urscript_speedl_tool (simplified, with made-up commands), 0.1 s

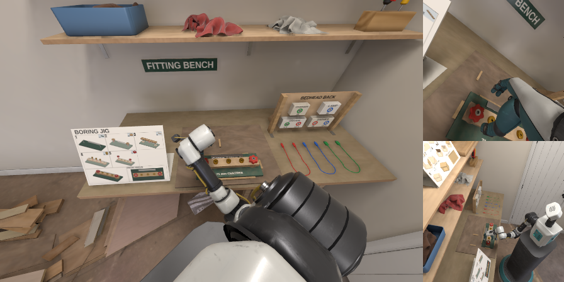R -42 535 446, 0 100 0, 2 0 100, 71, tips 15 4 124, 24 90 126, 6 89 125, -10 40 66, -22 39 60. Base. Head -42 46. Camera 699, 0 72 69, 100 0 0

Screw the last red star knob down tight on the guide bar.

halt
